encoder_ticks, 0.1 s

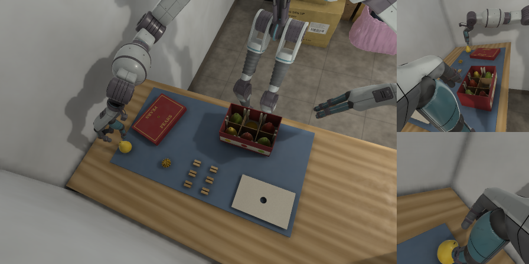R joints 62 36 -39 90 17 -85 76, 854 -318 127, 15 11 -98, 72 -70 4, 25, tips 21 26 153, 22 90 155, 9 55 93. L joints -7 50 44 129 104 -86 -21, 385 401 274, -9 -33 -94, -72 67 -17, 119, tips 21 14 152, 30 -130 154, 6 -130 154. Torso joints 510. Base. Camera 930 300 965, -30 -34 -89, -55 83 -13
2752,2463,1600,3068,2245,1085,2916,25,21,26,153,22,90,155,9,55,93,1970,2617,2550,3515,3235,1074,1811,119,21,14,152,30,-130,154,6,-130,154,510,0,0,2048

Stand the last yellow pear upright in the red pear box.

2749,2462,1598,3066,2241,1089,2917,25,22,26,153,22,90,155,9,54,92,1971,2617,2550,3514,3235,1074,1811,119,21,13,152,30,-130,154,6,-130,154,510,0,0,2048
